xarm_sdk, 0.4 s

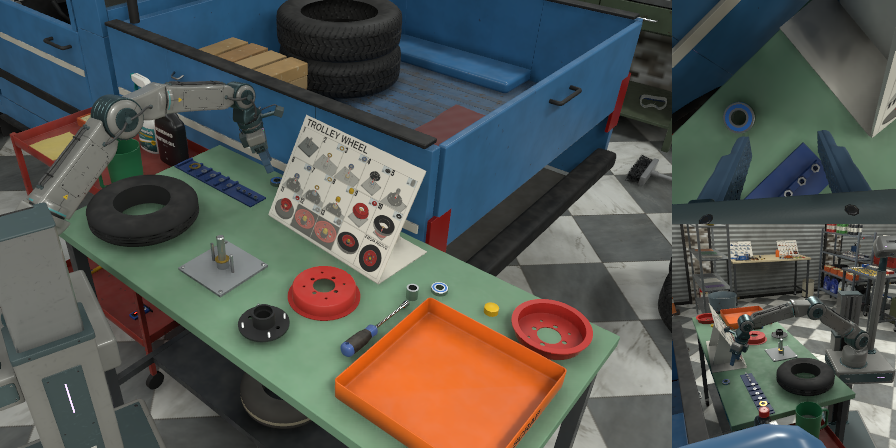R 220 -692 987, -12 -28 -95, -93 37 1, 56. Base. Camera -1312 23 1939, 70 -43 -57, -52 -85 1
arm.set_servo_cartesian([220.5, -691.9, 987.2, 179.5, -18.0, -111.3])
arm.set_gripper_position(433)
base.move(0.0, 0.0, 0.0)

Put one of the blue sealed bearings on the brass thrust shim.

arm.set_servo_cartesian([267.1, -740.2, 937.5, 180.0, -21.8, -102.2])
base.move(-0.1, 0.0, 0.0)
